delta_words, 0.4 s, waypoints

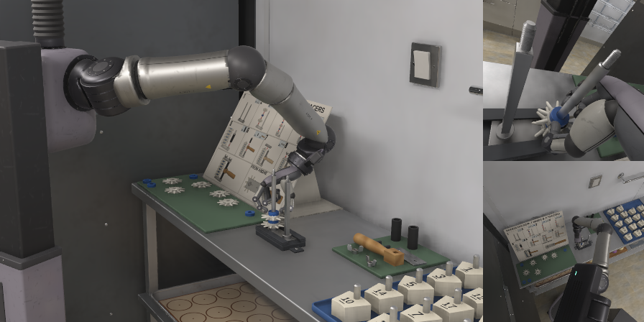R 70 538 1556, -6 93 -37, -99 0 16, 15, tips 14 20 91, 15 57 92, 5 38 53, -8 36 46. Base. Camera 593, 0 26 97, 100 0 0

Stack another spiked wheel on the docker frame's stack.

R left 33 up 19 away 66 tipaway 0 open 17t498489500i498513499m500500507r500498506 B500500500
